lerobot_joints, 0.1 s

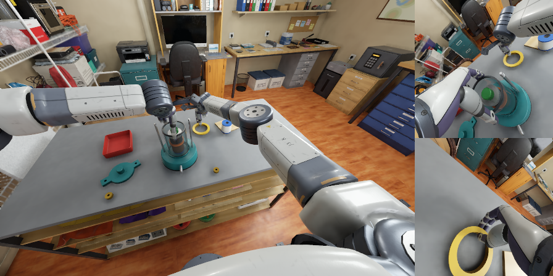R joints 81 7 -105 27 83 -45 31, 797 -153 18, -6 -1 -100, 100 -3 -6, 8, tips 15 35 124, 24 58 125, 6 58 125, -10 43 56, -22 42 51. L joints 104 20 -102 99 65 -73 83, 584 0 189, 0 0 -100, -100 4 0, 96, tips 15 12 123, 24 -106 124, 7 -106 125, -10 -40 66, -22 -39 59. Torso joints 674. Base. Camera 129 -21 568, 68 -18 -71, -26 -97 0
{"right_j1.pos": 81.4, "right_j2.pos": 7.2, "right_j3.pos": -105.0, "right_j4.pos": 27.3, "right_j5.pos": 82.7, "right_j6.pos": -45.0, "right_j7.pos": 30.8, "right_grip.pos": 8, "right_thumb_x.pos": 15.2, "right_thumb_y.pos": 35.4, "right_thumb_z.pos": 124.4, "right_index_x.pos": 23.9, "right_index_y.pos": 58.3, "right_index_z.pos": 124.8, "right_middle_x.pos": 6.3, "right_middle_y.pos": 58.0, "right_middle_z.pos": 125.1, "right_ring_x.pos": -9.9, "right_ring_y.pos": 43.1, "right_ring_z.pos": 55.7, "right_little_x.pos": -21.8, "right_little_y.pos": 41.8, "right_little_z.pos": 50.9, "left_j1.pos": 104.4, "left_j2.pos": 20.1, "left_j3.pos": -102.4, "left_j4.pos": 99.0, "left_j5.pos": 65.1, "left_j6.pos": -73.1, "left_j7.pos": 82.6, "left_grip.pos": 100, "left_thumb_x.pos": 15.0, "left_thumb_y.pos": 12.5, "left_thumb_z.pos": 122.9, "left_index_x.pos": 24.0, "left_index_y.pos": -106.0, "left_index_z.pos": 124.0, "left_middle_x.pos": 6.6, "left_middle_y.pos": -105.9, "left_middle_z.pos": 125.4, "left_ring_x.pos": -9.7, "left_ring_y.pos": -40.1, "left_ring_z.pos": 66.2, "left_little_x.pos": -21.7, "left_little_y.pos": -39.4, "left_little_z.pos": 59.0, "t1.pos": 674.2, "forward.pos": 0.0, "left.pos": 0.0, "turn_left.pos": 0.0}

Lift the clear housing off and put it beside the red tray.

{"right_j1.pos": 81.3, "right_j2.pos": 7.1, "right_j3.pos": -105.0, "right_j4.pos": 27.2, "right_j5.pos": 82.7, "right_j6.pos": -44.9, "right_j7.pos": 30.8, "right_grip.pos": 0, "right_thumb_x.pos": 16.1, "right_thumb_y.pos": 48.2, "right_thumb_z.pos": 119.9, "right_index_x.pos": 22.7, "right_index_y.pos": 53.4, "right_index_z.pos": 123.2, "right_middle_x.pos": 5.9, "right_middle_y.pos": 51.5, "right_middle_z.pos": 122.3, "right_ring_x.pos": -10.0, "right_ring_y.pos": 43.4, "right_ring_z.pos": 55.5, "right_little_x.pos": -21.4, "right_little_y.pos": 41.8, "right_little_z.pos": 50.9, "left_j1.pos": 104.0, "left_j2.pos": 20.1, "left_j3.pos": -102.6, "left_j4.pos": 99.0, "left_j5.pos": 64.7, "left_j6.pos": -72.9, "left_j7.pos": 82.8, "left_grip.pos": 100, "left_thumb_x.pos": 15.1, "left_thumb_y.pos": 12.4, "left_thumb_z.pos": 122.6, "left_index_x.pos": 23.9, "left_index_y.pos": -105.6, "left_index_z.pos": 123.9, "left_middle_x.pos": 6.6, "left_middle_y.pos": -106.2, "left_middle_z.pos": 125.0, "left_ring_x.pos": -9.8, "left_ring_y.pos": -40.2, "left_ring_z.pos": 65.5, "left_little_x.pos": -21.5, "left_little_y.pos": -39.4, "left_little_z.pos": 59.1, "t1.pos": 674.3, "forward.pos": 0.0, "left.pos": -0.1, "turn_left.pos": 0.0}
